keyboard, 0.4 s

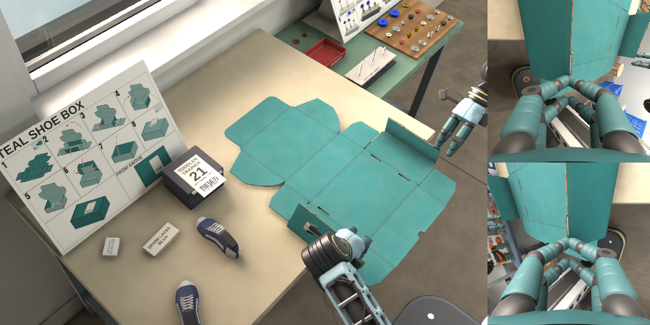R 531 992 825, -45 75 -48, 52 66 55, 0, tips 18 -3 131, 19 5 130, -19 7 131, -19 -5 131. L 256 992 533, 45 75 48, 52 -66 55, 0, tips 18 3 130, 19 -4 130, -19 -7 131, -19 5 131. Base. Camera 1866, 1 79 61, 100 -1 0

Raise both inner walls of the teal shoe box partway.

R> d24 r30 w23 k6 j6 L> a23 r30 s24 i6 l6 index 0 1 0 middle 0 1 0
